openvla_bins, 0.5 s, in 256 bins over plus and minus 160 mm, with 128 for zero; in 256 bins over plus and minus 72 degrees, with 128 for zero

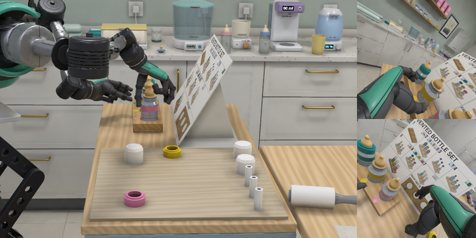R -76 -54 1802, -2 95 32, 89 -13 44, 79, tips 15 0 124, 24 94 125, 6 94 125, -10 40 66, -22 39 59. L -167 -81 1975, 92 34 21, 9 33 -94, 66, tips 15 -6 125, 24 -87 125, 7 -87 125, -10 -40 66, -21 -39 59. Base. Camera 642, 2 -95 -32

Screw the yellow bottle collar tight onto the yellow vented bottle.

137 160 73 128 94 116 210 128 128 128 128 128 128 128 128 128 128 128 128 128 128 128 128 128 128 128 128 128 176 128 128 128 128 128 128 128 128 128 128 128 128 128 128 128 128 128 128
